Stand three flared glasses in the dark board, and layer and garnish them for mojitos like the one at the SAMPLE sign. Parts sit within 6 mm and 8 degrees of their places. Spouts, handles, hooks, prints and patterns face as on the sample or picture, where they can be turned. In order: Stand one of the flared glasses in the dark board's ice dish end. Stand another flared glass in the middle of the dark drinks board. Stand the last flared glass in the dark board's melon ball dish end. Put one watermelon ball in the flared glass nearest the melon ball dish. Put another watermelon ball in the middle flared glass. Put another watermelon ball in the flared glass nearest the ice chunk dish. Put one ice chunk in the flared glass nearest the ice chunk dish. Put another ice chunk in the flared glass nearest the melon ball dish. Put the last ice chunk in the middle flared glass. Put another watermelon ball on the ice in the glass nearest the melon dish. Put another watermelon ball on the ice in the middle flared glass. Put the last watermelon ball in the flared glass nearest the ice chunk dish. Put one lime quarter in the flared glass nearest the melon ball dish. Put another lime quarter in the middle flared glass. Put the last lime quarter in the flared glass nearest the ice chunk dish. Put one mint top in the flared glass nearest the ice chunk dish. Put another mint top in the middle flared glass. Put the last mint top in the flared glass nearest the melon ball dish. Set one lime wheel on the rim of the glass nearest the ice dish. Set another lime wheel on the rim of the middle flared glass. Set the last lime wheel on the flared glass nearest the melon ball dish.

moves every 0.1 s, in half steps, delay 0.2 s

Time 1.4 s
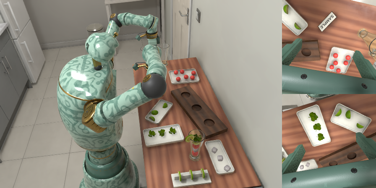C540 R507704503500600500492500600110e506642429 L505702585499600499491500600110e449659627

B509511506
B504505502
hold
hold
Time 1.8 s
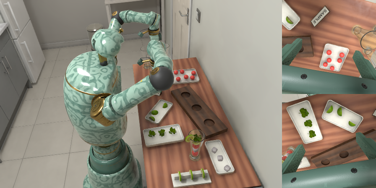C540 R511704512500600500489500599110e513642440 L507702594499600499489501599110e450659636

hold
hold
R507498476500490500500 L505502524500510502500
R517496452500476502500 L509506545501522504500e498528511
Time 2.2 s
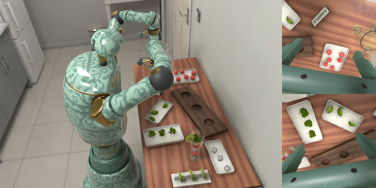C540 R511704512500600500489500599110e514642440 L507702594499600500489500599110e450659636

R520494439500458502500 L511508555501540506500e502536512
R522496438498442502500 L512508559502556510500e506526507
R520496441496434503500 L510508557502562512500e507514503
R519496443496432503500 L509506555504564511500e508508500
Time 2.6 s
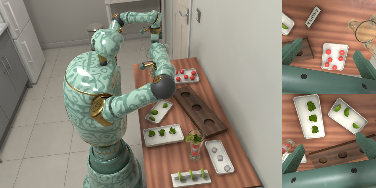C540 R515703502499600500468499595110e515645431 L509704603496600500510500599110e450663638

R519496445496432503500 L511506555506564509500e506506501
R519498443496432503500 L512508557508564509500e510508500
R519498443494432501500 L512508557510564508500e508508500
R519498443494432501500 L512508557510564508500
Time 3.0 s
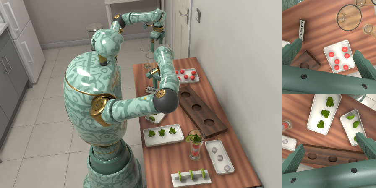C540 R519703490497600498427499568110e517653421 L511705615489599506553501585110e452666638

R521496445496432501500 L513508554509564506500
R521498445496432501500 L514510556511566506500
R521500445494432499500 L516510556513564503500
R519500445494432499500e482510463 L516510556513564503500
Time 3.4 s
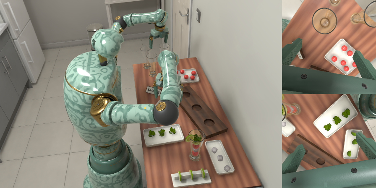C540 R523703478498600494403500524110e516660412 L514707627489598517586501551110e453669639

R521500445496434499500e473498459 L516510556513564501500
R521500445496434499500e471498459 L517510554512566500500
R521500445496432499500e473508459 L519510551512566498500
R521502445495432497500e473514461 L519514551512564498500
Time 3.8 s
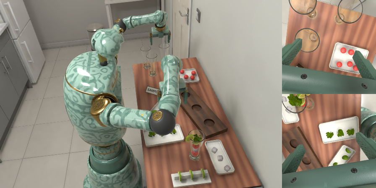C540 R528703466502600491403500476110e512663403 L517710639498596528600500506110e451674640

R524504446495432497500e473520459 L521514551513564495500
R522506447495432497500e473526459 L520516549513564495500
R522508447497432496500e471530459 L522516549511566494500
R522508448497432496500 L522518547509566492500
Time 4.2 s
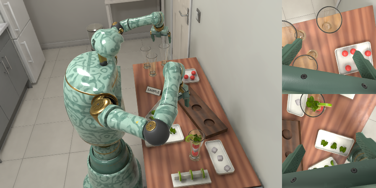C540 R533704455508599491426500432110e507666394 L521713649514593533592500460110e446680642

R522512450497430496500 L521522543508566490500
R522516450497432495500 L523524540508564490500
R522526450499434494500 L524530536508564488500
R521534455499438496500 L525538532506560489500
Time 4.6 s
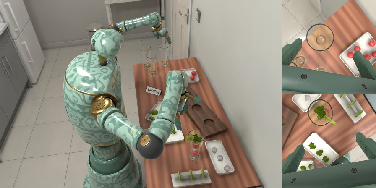C540 R538706444514599496468500405110e501674386 L526718659533590527563500423110e438684643

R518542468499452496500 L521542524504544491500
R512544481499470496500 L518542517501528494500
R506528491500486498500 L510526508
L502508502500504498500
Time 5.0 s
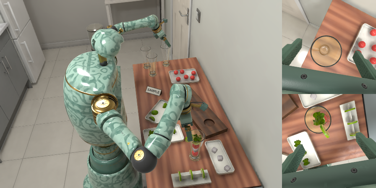C540 R542714435517599502507501400110e495685380 L530726665546587516531501405110e434686643

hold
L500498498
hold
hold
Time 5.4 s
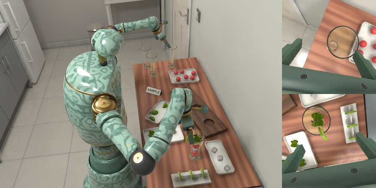C540 R542717435517598502510500401110e493688379 L531728666548587514528500404110e434686643

hold
L500498498
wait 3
L514492491
L529486484
L545486479
L549492478
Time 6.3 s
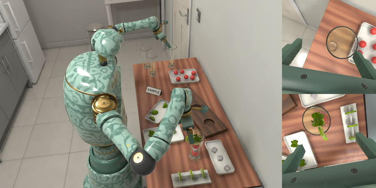C540 R542716435517598502510500401110e493688379 L532727665548587514528500404110e435686643

L539504482
L525514491
L512514498
hold
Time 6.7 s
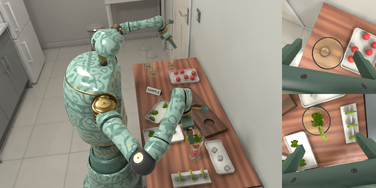C540 R543717435517598502510500401110e493688379 L541726661548587514528500404110e444684642

hold
hold
hold
hold
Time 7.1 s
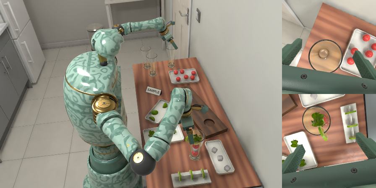C540 R542717435517598502510500401110e493688379 L543728661548587514528500404110e445685642

L498498500
hold
L498498500
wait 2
L498514500
L498528502
L498540502
L498544500
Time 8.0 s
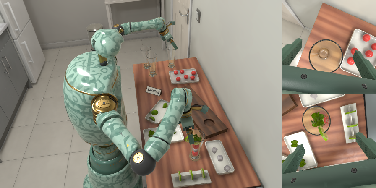C540 R542717435517598502510500401110e493688379 L543729661548587514528500404110e445685642

L498540498
L500528500
L500516500
hold
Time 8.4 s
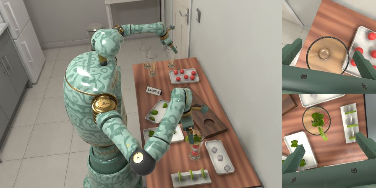C540 R542717435517598502510500401110e493688379 L543738661548587514528500404110e445686642

hold
L498498500
L498498500500500500460
L498498500500500500460
L500498500500500500460
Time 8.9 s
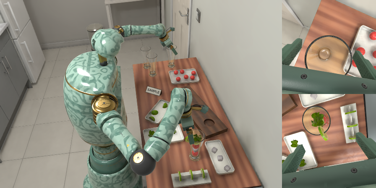C540 R542717435517598502510500401110e493688379 L543740661548587514528500404110e445687642

L500498500500500500460
L500498498500500500490
L500498498500500498490
L498498500500500498490
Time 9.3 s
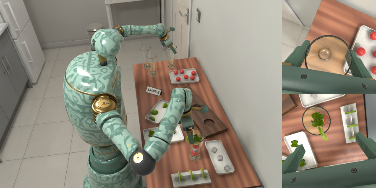C540 R542717435517598502510500401110e493688379 L543740661548587514528500404078e445687642

L498500500
hold
hold
hold
hold
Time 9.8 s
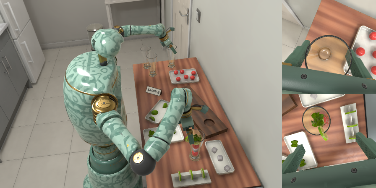C540 R542717435517598502510500401110e493688379 L543740661548586514528500404079e445687642

L500474500
L500448498
L501428494
L498426482
L502438451500502500500
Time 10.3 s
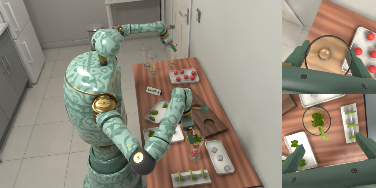C540 R543717435517598502510500401110e493688379 L543733661548587514528500404079e445686642

L506454419500506500500
L507468396500508500500
L506478389500510498500e512490500
L507484384500512498500e518486498
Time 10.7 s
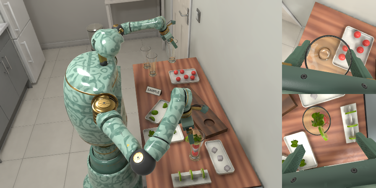C540 R542717435517598502510500401110e493688379 L544722649548587513525500403079e445684642

L507486384500514500500
L506490382500514500500
L506492382500512500500
L506494382498512500500
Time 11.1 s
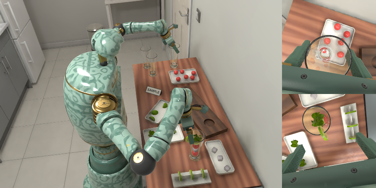C540 R542717435517598502510500401110e493688379 L545719626549587509517501402079e449682642

L507494384498512500500
L507496384500512500500e557480480
L505496385500512500500e560476475
L505496385500514500500
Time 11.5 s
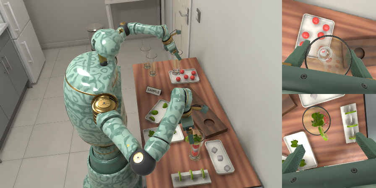C540 R542717435517598502510500401110e493688379 L547719602550587505509500400079e458680639

L505498387500514500500
L507498386500512500500
L507498384498512500500
L505500385498512498500
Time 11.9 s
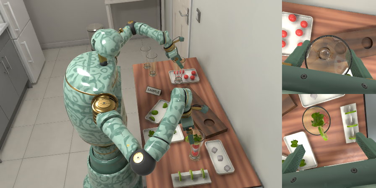C540 R542717435517598502510500401110e493688379 L549719578550587500500500400079e472676633

L505502385500512498500
L505502387500512500500e567480431
L505502387500512500500e564478424
L505502387500512500500
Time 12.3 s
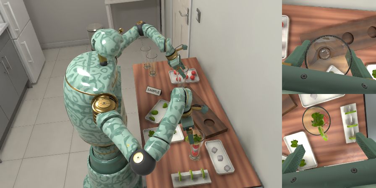C540 R542717435517598502510500401110e493688379 L551719554550587496492500400079e488673622

L505504387500514500500
L508504388500514500500
L508506388500512500500
L508510390498510500500
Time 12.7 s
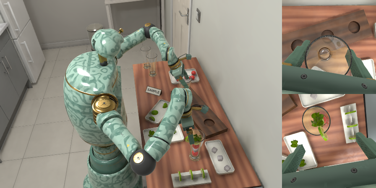C540 R543717435517598502510500401110e493688379 L553721530549587492483500402079e501669605

L508514398498508498500
L508518421
L508518447500502500500
L505510476
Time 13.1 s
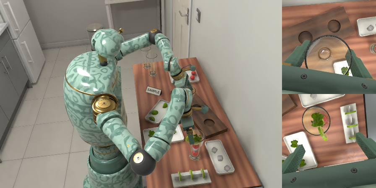C540 R543717435517598502510500401110e493688379 L555724508549587488476500403079e510671586

L501502494
L498498502
hold
hold
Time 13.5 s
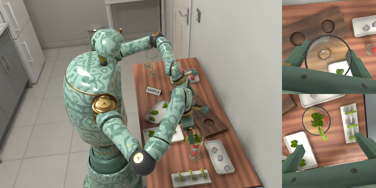C540 R543717435517598502510500401110e493688379 L556726503548587488476500403079e512672579

hold
L524498497
L549500492
L576502484
L594502481
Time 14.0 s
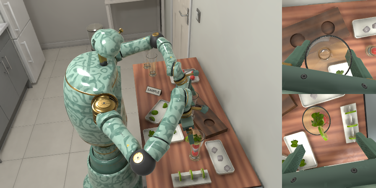C540 R542716435517598502510500401110e493688379 L560726502548587488476500403079e512673579

L596504480
L586508482
L561512487
L533516493
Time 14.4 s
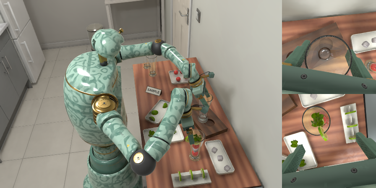C540 R543717435517598502510500401110e493688379 L579728499548587488476500403079e514679568

L512518498
L502522502
L498522500
L498520500
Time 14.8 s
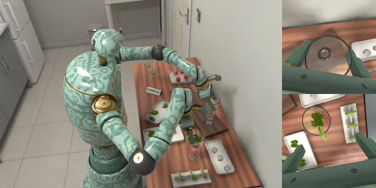C540 R543717435517598502510500401110e493688379 L585732497548587488476500403079e514683561

L498512500
hold
hold
L498500500500500500529
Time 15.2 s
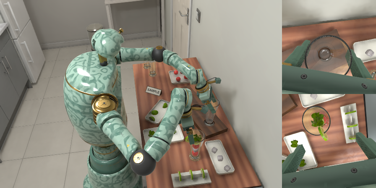C540 R542717435517598502510500401110e493688379 L585736497548587488476500403079e514686561

hold
hold
hold
hold
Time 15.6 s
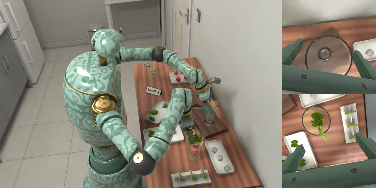C540 R542717435517598502510500401110e493688379 L585736498549587488476500403108e514686561

hold
L498474500
L498446500
L496428503e498454500
L492426510500498500500
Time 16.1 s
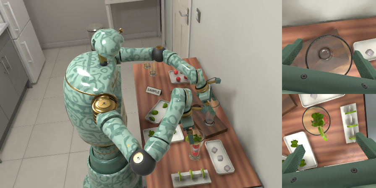C540 R543717435517598502510500401110e493688379 L585735497548587488476500403108e514685562

L479440537500496500500
L465458566500492500500
L453474591500486500500
L447482601500480500500
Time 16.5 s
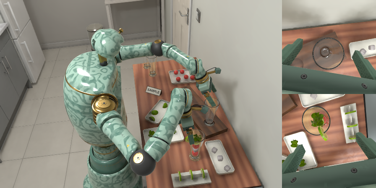C540 R542717434517598502510500401110e493688379 L583721500549586489477500403108e514676565

L444490605500476502500
L442494606500472502500e466470593
L443496608500472502500e461472588
L443498608500472502500e456472583
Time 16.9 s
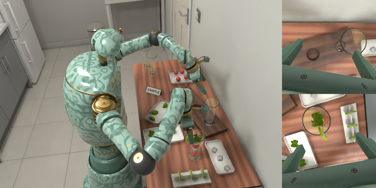C540 R542717435517598502510500401110e493688379 L573716520551586495490500401108e510671586

L443500608500472502500e451480581
L442502606500470502500
L445502607500470502500
L443502608500472502500
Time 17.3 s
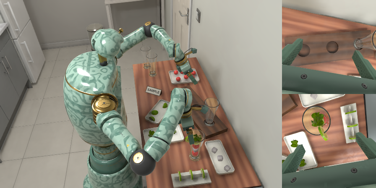C540 R542717435517598502510500401110e493688379 L561716542551586504510499400108e500666604

L441506608500472502500
L442504606502470502500
L443506608502470502500
L442506606500470502500
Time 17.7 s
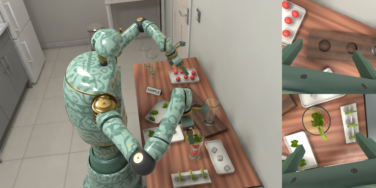C540 R542717435517598502510500401110e493688379 L549716564549586514529499404108e487665620

L441506608500470502500
L441506608500470502500
L442506606500472502500
L442508606500472502500
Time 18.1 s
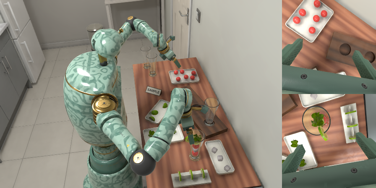C540 R542717435517598502510500401110e493688379 L536717586544586524549499413108e471668632

L441508608502470502500
L440510606502470500500
L440510606502470500500
L441510608500472502500
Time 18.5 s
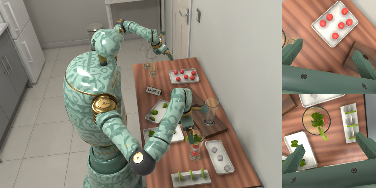C540 R542717435517598502510500401110e493688379 L524718607538587532565500424108e452676640

L441510608500472502500
L441512608502470500500
L440514606502470500500e429546490
L440514604500472502500e436548489
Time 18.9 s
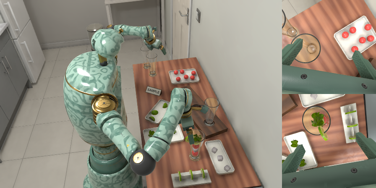C540 R542717435517598502510500401110e493688379 L512720629531587539579499439108e433686643

L444516603500478502500
L449520598502484502500
L459524580502488502500
L472522555
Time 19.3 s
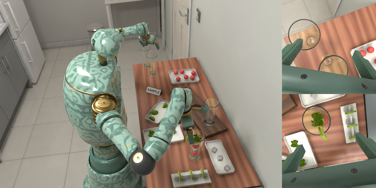C540 R542716435517598502510500401110e493688379 L500723650523587544589499454108e419695640

L485514528
L494506509
hold
hold
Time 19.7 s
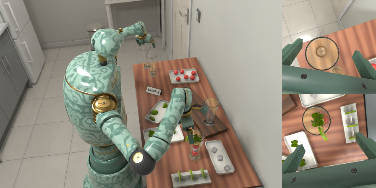C540 R542717435517598502510500401110e493688379 L494728662520587545591500459108e413699638

L493508506
L488518513e486520493
L490534510
L496544503
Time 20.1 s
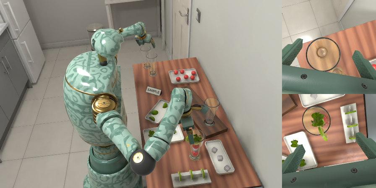C540 R542717435517598502510500401110e493688379 L493728663520587546591500459108e412700638

L500544500
L500536500
L498520500
hold
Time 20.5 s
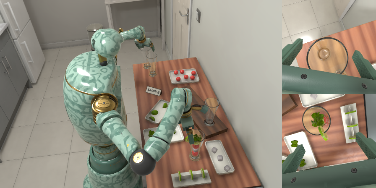C540 R542717435517598502510500401110e493688379 L492737664520587546591501459108e410703637

hold
hold
L500498500500500498460
L500500500500500498460
L500500500500500500460
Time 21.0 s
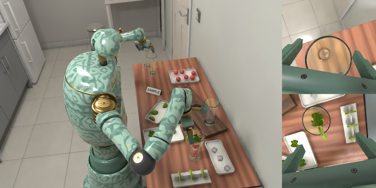C540 R542717435517598502510500401110e493688379 L492739664520587546591500459108e410703636

L500500500500500502460
L500500500500500500490
L498500500500500500490
L498500500500500500490
